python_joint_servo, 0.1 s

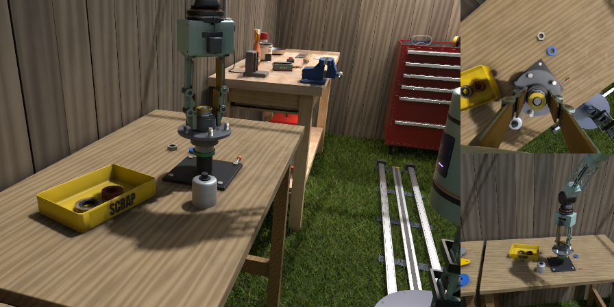R joints -19 42 102 0 35 -115, 769 258 159, 0 0 -100, -72 -69 0, 55. Torso joints 229. Base. Camera 423 1234 460, 25 -90 -36, -96 -28 3
arm.servo_j([-0.336, 0.741, 1.782, -0.001, 0.615, -2.002])
arm.gripper.move(0.055)
torso.move(0.229)
base.move(0.000, 0.000, 0.000)

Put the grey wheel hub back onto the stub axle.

arm.servo_j([-0.336, 0.732, 1.784, -0.001, 0.621, -2.002])
arm.gripper.move(0.046)
